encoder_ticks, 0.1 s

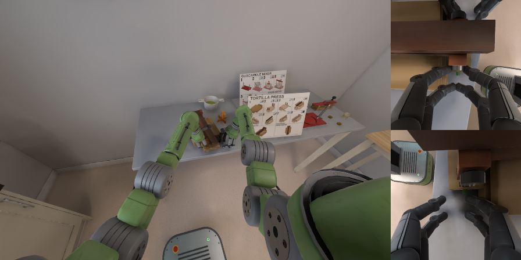R joints 22 27 53 5 53 -114 9, 583 -323 21, -3 31 -95, 99 11 0, 35, tips 19 -25 146, 18 25 146, -18 25 147, -18 -25 147. L joints -31 29 49 17 41 -96 66, 587 -164 68, 10 -30 -95, -99 -12 -6, 18, tips 18 19 147, 18 -15 146, -18 -6 142, -18 6 143. Torso joints 734. Base. Camera 110 -19 730, 66 -15 -74, -22 -98 0
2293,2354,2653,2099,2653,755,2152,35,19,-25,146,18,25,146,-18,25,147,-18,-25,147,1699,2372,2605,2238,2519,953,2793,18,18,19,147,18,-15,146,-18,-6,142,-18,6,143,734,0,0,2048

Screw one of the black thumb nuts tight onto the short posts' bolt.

2293,2355,2647,2100,2654,759,2149,34,19,-26,147,18,25,146,-18,26,147,-18,-27,148,1701,2376,2602,2237,2517,955,2793,3,18,3,140,19,3,138,-18,3,138,-18,-3,138,734,0,0,2048
